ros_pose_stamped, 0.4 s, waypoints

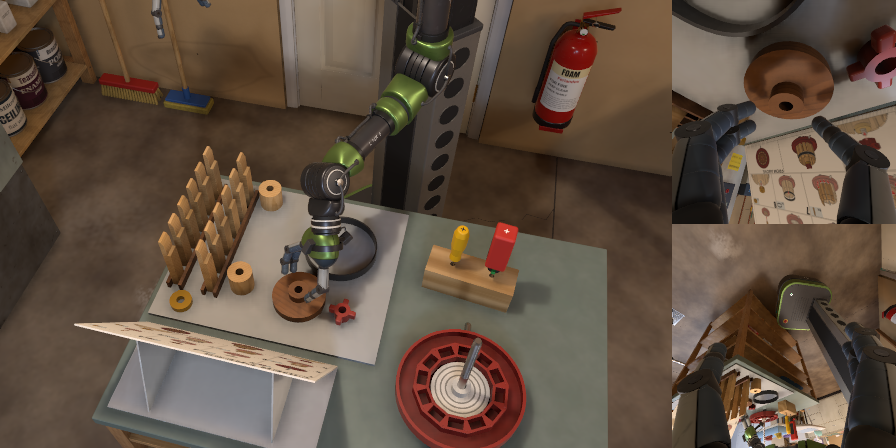R 388 -379 231, -19 25 -95, -96 -27 12, 126, tips 0 -75 146, 12 74 147, -12 74 147. L 487 389 77, 45 -5 -89, -1 100 -6, 62, tips 0 40 146, 12 -39 146, -12 -39 147. Base. Camera 802 1046 1233, -32 -51 -80, -85 52 0
right_pose: {position: {x: 0.3884, y: -0.3792, z: 0.2307}, orientation: {x: -0.782, y: 0.603, z: 0.153, w: 0.041}}
right_gripper: {position: 0.1261}
right_thumb: {thumb_x: 0.0000, thumb_y: -0.0749, thumb_z: 0.1456}
right_index: {index_x: 0.0115, index_y: 0.0737, index_z: 0.1467}
right_middle: {middle_x: -0.0115, middle_y: 0.0737, middle_z: 0.1467}
left_pose: {position: {x: 0.4869, y: 0.3890, z: 0.0773}, orientation: {x: -0.011, y: 0.972, z: -0.029, w: 0.233}}
left_gripper: {position: 0.0617}
left_thumb: {thumb_x: 0.0000, thumb_y: 0.0401, thumb_z: 0.1456}
left_index: {index_x: 0.0115, index_y: -0.0386, index_z: 0.1465}
left_middle: {middle_x: -0.0115, middle_y: -0.0388, middle_z: 0.1466}
base: {forward: 0.0000, left: 0.0000, turn_left: 0.000}

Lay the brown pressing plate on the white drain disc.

right_pose: {position: {x: 0.3888, y: -0.3784, z: 0.2308}, orientation: {x: -0.782, y: 0.603, z: 0.153, w: 0.041}}
right_index: {index_x: 0.0115, index_y: 0.0736, index_z: 0.1468}
left_pose: {position: {x: 0.4869, y: 0.3890, z: 0.0493}, orientation: {x: -0.011, y: 0.972, z: -0.030, w: 0.233}}
left_gripper: {position: 0.0443}
left_thumb: {thumb_x: 0.0000, thumb_y: 0.0281, thumb_z: 0.1456}
left_index: {index_x: 0.0115, index_y: -0.0266, index_z: 0.1465}
left_middle: {middle_x: -0.0115, middle_y: -0.0268, middle_z: 0.1466}
base: {forward: -0.0001, left: -0.0004, turn_left: 0.000}
